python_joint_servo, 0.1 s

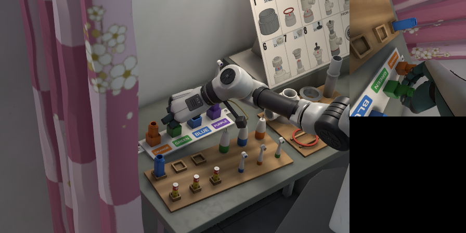R joints 25 24 49 -110 47 59, 599 -315 861, 56 -23 -79, 38 93 0, 16, tips 13 29 124, 24 60 125, 7 60 125, -10 43 56, -22 42 51. Torso joints 444. Base. Camera -25 711 1930, 39 -64 -66, -84 -55 4
arm.servo_j([0.438, 0.419, 0.855, -1.923, 0.824, 1.033])
arm.gripper.move(0.016)
arm.move_thumb(0.013, 0.029, 0.124)
arm.move_index(0.024, 0.060, 0.125)
arm.move_middle(0.007, 0.060, 0.125)
arm.move_ring(-0.010, 0.043, 0.056)
arm.move_little(-0.022, 0.042, 0.051)
torso.move(0.444)
base.move(0.000, 0.000, 0.000)

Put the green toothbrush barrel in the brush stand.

arm.servo_j([0.440, 0.413, 0.819, -1.920, 0.821, 1.009])
arm.gripper.move(0.001)
arm.move_thumb(0.019, 0.060, 0.112)
arm.move_index(0.021, 0.046, 0.119)
arm.move_middle(0.006, 0.046, 0.118)
arm.move_little(-0.021, 0.041, 0.051)
